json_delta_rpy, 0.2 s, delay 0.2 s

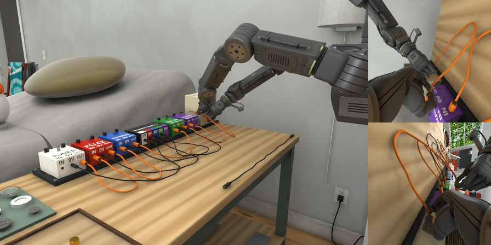R 701 -92 801, 61 0 -79, 0 100 0, 0, tips 14 31 91, 15 46 92, 6 37 55, -8 35 49, -18 34 45. L 684 17 860, 64 0 -77, 0 100 0, 0, tips 15 -31 91, 16 -46 92, 5 -36 56, -8 -34 50, -18 -34 46. Base. Camera -18 1044 1135, 59 -77 -25, -79 -61 -1

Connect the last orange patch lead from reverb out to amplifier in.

{"right": {"position": {"x": -1.1, "y": -0.6, "z": 3.0}, "grip": 0.07, "thumb": {"thumb_x": 0.0, "thumb_y": -5.3, "thumb_z": 0.0}, "index": {"index_x": -0.9, "index_y": 6.2, "index_z": -0.3}, "middle": {"middle_x": 0.0, "middle_y": 1.0, "middle_z": 0.1}, "ring": {"ring_x": 0.0, "ring_y": 0.0, "ring_z": 2.0}, "little": {"little_x": 0.9, "little_y": -2.0, "little_z": 2.2}}, "left": {"position": {"x": -0.4, "y": 0.0, "z": 0.3}}, "base": {"forward": -0.3, "left": 0.0, "turn_left": 0.0}}
